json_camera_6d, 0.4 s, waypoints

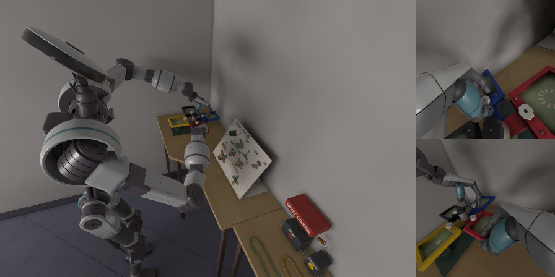R -94 -55 1555, -50 16 85, 76 -38 52, 1, tips 24 41 153, 27 70 155, 9 56 78. L -39 -189 1696, -3 78 62, -97 13 -22, 34, tips 22 -30 153, 34 -84 154, 9 -86 154. Base. Camera 1019, 3 -78 -62
{"right": {"position": [-0.094, -0.055, 1.555], "rotation": [-0.410, -0.909, -0.070, 0.760, -0.383, 0.524], "gripper": 0.001, "thumb": [0.024, 0.041, 0.153], "index": [0.027, 0.070, 0.155], "middle": [0.009, 0.056, 0.078]}, "left": {"position": [-0.039, -0.189, 1.696], "rotation": [0.250, 0.610, -0.752, -0.968, 0.131, -0.215], "gripper": 0.034, "thumb": [0.022, -0.030, 0.153], "index": [0.034, -0.084, 0.154], "middle": [0.009, -0.086, 0.154]}, "base": [0.000, 0.000, 0.000]}

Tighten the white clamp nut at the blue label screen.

{"right": {"position": [-0.095, -0.055, 1.556], "rotation": [-0.414, -0.907, -0.074, 0.755, -0.388, 0.529], "gripper": 0.000, "thumb": [0.024, 0.071, 0.141], "index": [0.029, 0.043, 0.142], "middle": [0.009, 0.055, 0.079]}, "left": {"position": [-0.039, -0.189, 1.697], "rotation": [0.395, 0.582, -0.710, -0.918, 0.223, -0.328], "gripper": 0.034, "thumb": [0.022, -0.030, 0.153], "index": [0.034, -0.084, 0.154], "middle": [0.009, -0.085, 0.155]}, "base": [0.000, 0.000, 0.000]}
